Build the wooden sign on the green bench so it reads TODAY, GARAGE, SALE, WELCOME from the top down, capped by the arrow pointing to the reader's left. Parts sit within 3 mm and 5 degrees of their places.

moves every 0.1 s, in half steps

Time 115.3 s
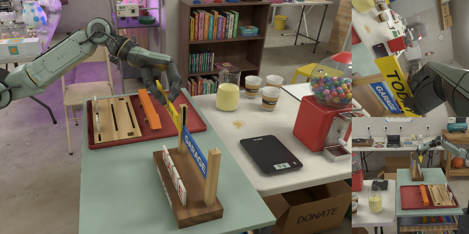C531 R495589424532579448593482531002t520543648i528564650m505564650r484559646e373581420

R577480433501498494500
R575480433501498494500
R570486438501500494500
R547506459501500494500
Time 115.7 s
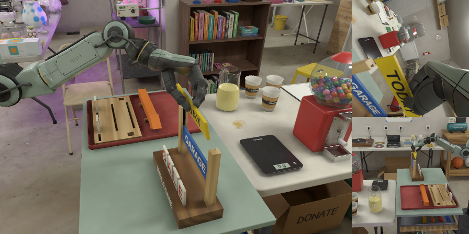C531 R512586409535578449593479532002t520543648i528564650m505564650r484559646e385576416

R525524479
R507522495
R500508502m501491496
hold
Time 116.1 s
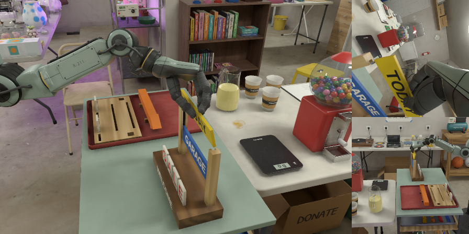C531 R515589406537578449592477532002t520543648i528564650m506564650r484559646e386576415

hold
hold
hold
R498504502500498500500
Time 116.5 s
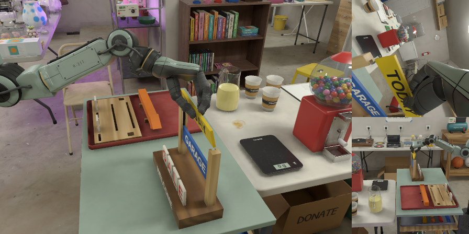C531 R515589406537578449592477532002t520543648i528564650m506564650r484559646e386576415

R498506502500496500500
R498508500
R500506498
R498504498
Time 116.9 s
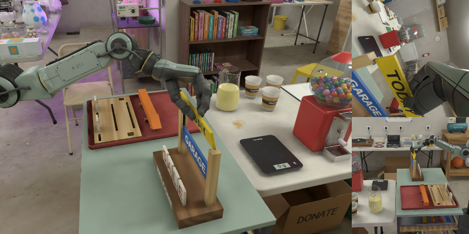C531 R515591406538578450591477533002t520543648i528564650m506564650r484559646e385576415

R496504499498500502500
R502504502496500513500
R513502504492500524500
R518504507491500530500
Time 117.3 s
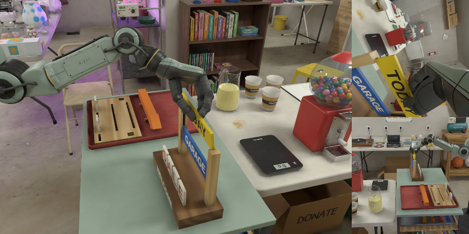C531 R516592406528580446593490534002t520543648i528564650m506564650r484559646e390574415

R518506507491500528500
R509502504495500517500
hold
hold
